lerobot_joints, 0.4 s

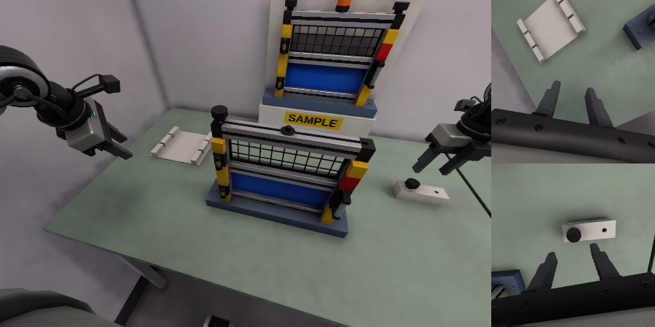R joints 103 44 -118 65 -74 73 10, 560 -354 132, 6 0 -100, 13 -99 1, 54. L joints 129 98 -120 128 -102 79 -16, 377 390 195, 42 0 -91, -67 -68 -31, 41. Torso joints 405. Base. Head 15 45. Camera 119 21 480, 68 18 -71, 26 -97 0
{"right_j1.pos": 103.0, "right_j2.pos": 44.2, "right_j3.pos": -118.2, "right_j4.pos": 65.3, "right_j5.pos": -74.2, "right_j6.pos": 73.4, "right_j7.pos": 9.8, "right_grip.pos": 49, "left_j1.pos": 129.0, "left_j2.pos": 98.1, "left_j3.pos": -120.3, "left_j4.pos": 127.7, "left_j5.pos": -101.7, "left_j6.pos": 78.7, "left_j7.pos": -16.2, "left_grip.pos": 37, "t1.pos": 404.6, "forward.pos": 0.0, "left.pos": 0.0, "turn_left.pos": 0.0, "pan.pos": 14.9, "tilt.pos": 44.9}

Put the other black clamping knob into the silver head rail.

{"right_j1.pos": 97.9, "right_j2.pos": 38.7, "right_j3.pos": -116.5, "right_j4.pos": 53.8, "right_j5.pos": -71.9, "right_j6.pos": 76.3, "right_j7.pos": -17.4, "right_grip.pos": 49, "left_j1.pos": 129.1, "left_j2.pos": 98.1, "left_j3.pos": -120.2, "left_j4.pos": 127.7, "left_j5.pos": -101.5, "left_j6.pos": 78.8, "left_j7.pos": -16.2, "left_grip.pos": 37, "t1.pos": 404.0, "forward.pos": 0.1, "left.pos": 0.0, "turn_left.pos": 0.0, "pan.pos": 14.9, "tilt.pos": 45.0}
